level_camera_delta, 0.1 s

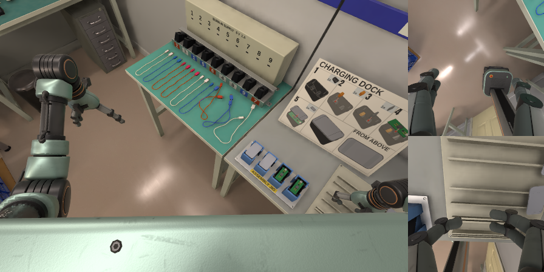R 518 769 115, 1 100 -1, 79 -2 -62, 43, tips 0 -31 130, 12 29 131, -12 29 131. L -367 595 383, 0 100 0, 100 0 1, 126, tips 0 75 145, 12 -74 147, -12 -74 147. Base. Camera 1645, 0 88 47, 100 0 0

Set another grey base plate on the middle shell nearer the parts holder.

R547500466500497500501t500500500i500500500m500500500 L500500500 B500500500
